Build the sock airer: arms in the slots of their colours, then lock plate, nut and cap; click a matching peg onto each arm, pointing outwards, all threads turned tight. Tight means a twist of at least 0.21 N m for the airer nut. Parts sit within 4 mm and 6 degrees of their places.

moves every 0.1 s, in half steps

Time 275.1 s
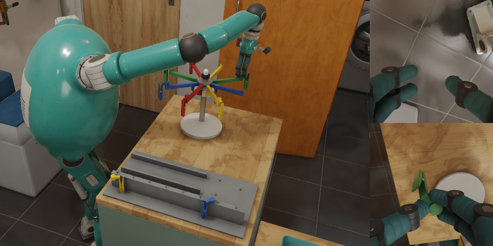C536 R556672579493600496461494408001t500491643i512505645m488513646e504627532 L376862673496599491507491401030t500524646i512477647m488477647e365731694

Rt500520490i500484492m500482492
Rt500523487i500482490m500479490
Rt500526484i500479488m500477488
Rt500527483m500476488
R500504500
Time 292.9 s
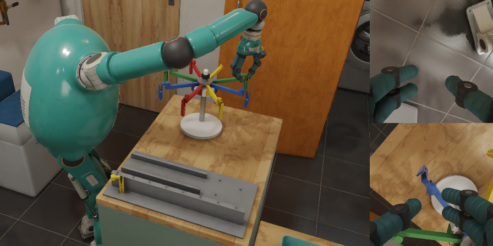C536 R553659549500600500413500451021t500480646i512519646m488519647e493621509 L376862673496599490507491401030t500524646i512477647m488477647e365731693

B502508488
B504513479
B507519471
B509524464
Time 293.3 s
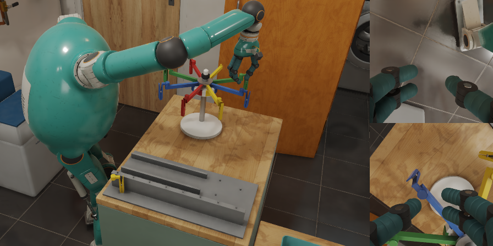C536 R549659546500600500410500456021t500480646i512519646m488519647e487621508 L380862679496599491501491400030t500524646i512477647m488477647e370731700

B510528458
B511531452
B513533448
B513535445
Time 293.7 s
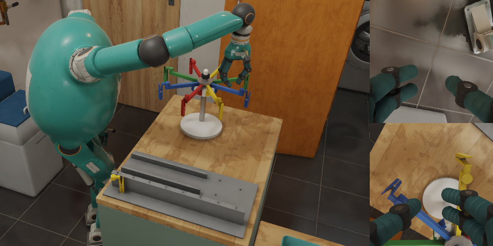C536 R540659539500600500405500469021t500480646i512519646m488519647e474621510 L391862694494599491487491401030t500524646i512477647m488477647e385731716

B514536444
B514536444
B513534446
B512532449
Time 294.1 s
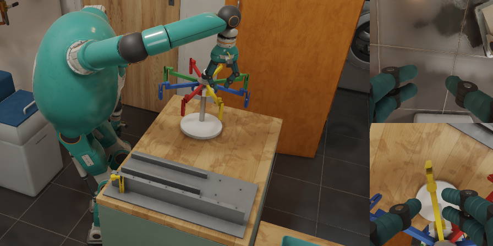C536 R529659532500600500401500485021t500480646i512519646m488519647e458621515 L407862710493599492471491405030t500524646i512477647m488477647e405731733

B511530453
B510527458
B508523465
B506518473
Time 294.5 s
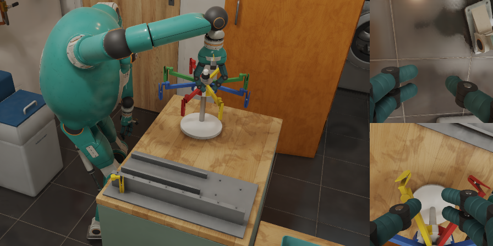C536 R520659528500600500400500498021t500480646i512519646m488519647e447621520 L421862720492599493459491409030t500524646i512477647m488477647e422731743

B504512481
B502506489
hold
hold
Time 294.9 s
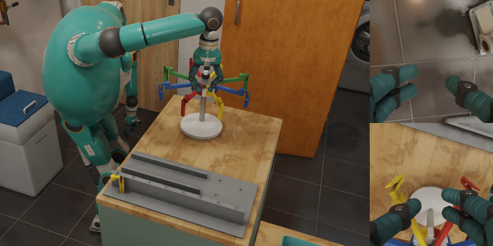C536 R516659527500600500400500502021t500480646i512519646m488519647e444621522 L426862723492599494456491411030t500524646i512477647m488477647e427731745

hold
hold
hold
R488508490500494500500
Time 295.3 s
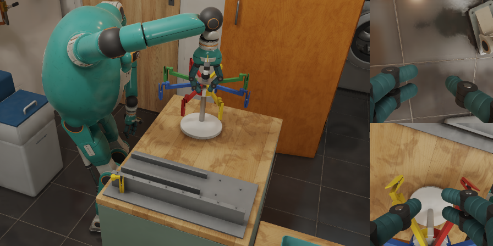C536 R516659527500600500400500502021t500480646i512519646m488519647e444621522 L426862722492599494456491411030t500524646i512477647m488477647e427731745

R472516477502486500500
R448530458502472502500
R430540445503462504500
R418548435503456504500
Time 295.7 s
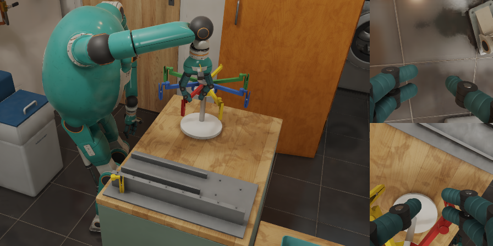C536 R507665519498600501401498483021t500480646i512519646m488519647e434624515 L426862722492599494456491411030t500524646i512477647m488477647e427731745

R415552432503454504500i500499500m500499499
R413552430503452504500
R413552432503452504500m500499500
R413550432501454504500
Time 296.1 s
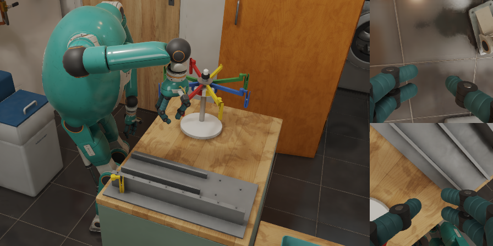C536 R488676503495600502413497450021t500480646i512518646m488518646e417631508 L426862722492599494456491411030t500524646i512477647m488477647e427731745

R413550432501454504500
R413552432501452506500
R413552432501452506500
R413550434501452504500
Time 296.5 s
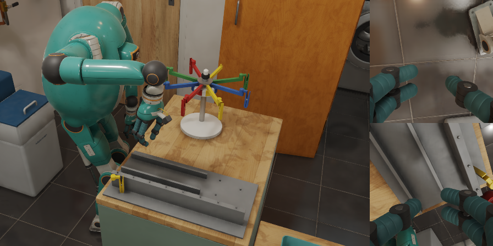C536 R470687488490600501436494424021t500480646i512518646m488518647e403636506 L426862722492599494456491411030t500524646i512477647m488477647e427731745

R418548435499454504500e441522502
R427542444499460504500
R441536453498466502500
R458524467498476502500
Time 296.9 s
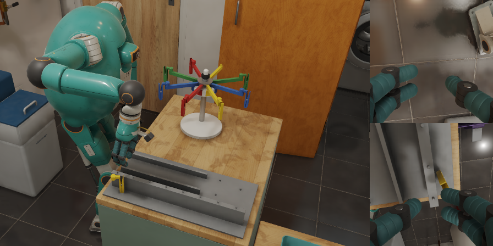C536 R454696475488599497461493408021t500480646i512518646m488518647e392640506 L426862722492599494456491411030t500524646i512477647m488477647e427731745

R476514480498486502500
R490506492
R498502498
hold
hold
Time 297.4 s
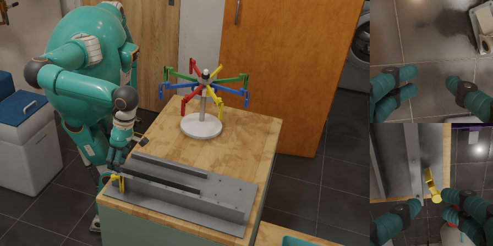C536 R451698473487599496467492406021t500480646i512518646m488518647e390640507 L426862722492599494456491411030t500524646i512477647m488477647e427731745

R500500500
R498502500
R494510499
R489522498502502500500
R485530495
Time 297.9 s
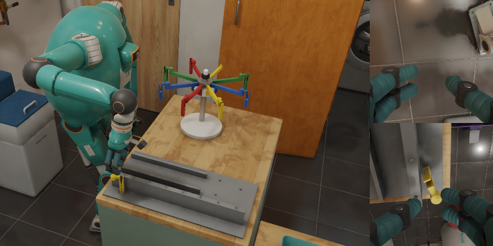C536 R450702472487599496466492406021t500480646i512518646m488518647e389641507 L426862722492599494456491411030t500524646i512477647m488477647e427731745

R483534495500504498500
R487534496
R493528497t500505499i500496500m500496500
R498518498t500506499m500495500
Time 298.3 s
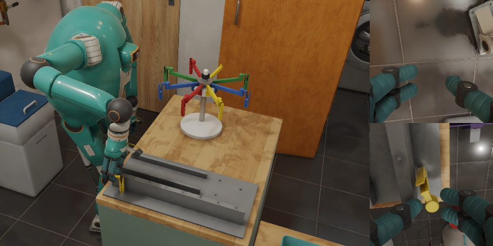C536 R447708471488599496465492407017t500482646i512517646m488517647e387641507 L426862722492599494456491411030t500524646i512477647m488477647e427731745

R498510500t500506500i500496500m500495500
Rt500505500i500496500m500495500
R500502500t500499500i500496500m500499500
Ri500496500
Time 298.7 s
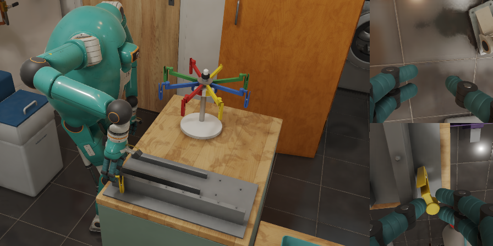C536 R447709471488599496465492407010t500485646i512512646m488514647e387641507 L426862722492599494456491411030t500524646i512477647m488477647e427731745

Rt500499500i500495500
Ri500495500
Ri500495500
Ri500495500
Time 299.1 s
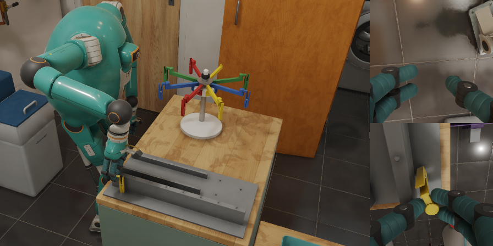C536 R447709471488599496465492407008t500485646i512507647m488514647e387641507 L426862722492599494456491411030t500524646i512477647m488477647e427731745

Rt500511495i500493496m500491496
Rt500520490i500488493m500484493
Rt500524487i500485491m500480491
R500498500
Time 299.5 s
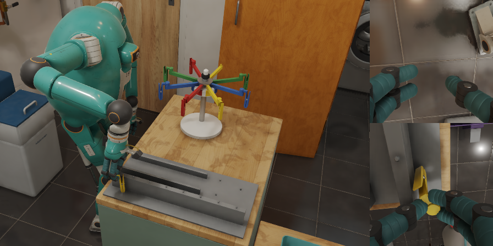C536 R447709471488599496465492407003t500488644i512504645m488512646e387641507 L426862722492599494456491411030t500524646i512477647m488477647e427731745

R498492500t500522488i500485492m500480491
R498488498t500522488m500479491e498510498
R498484498t500523488m500479490e498510498
R498482498i500484492m500478490e498502500
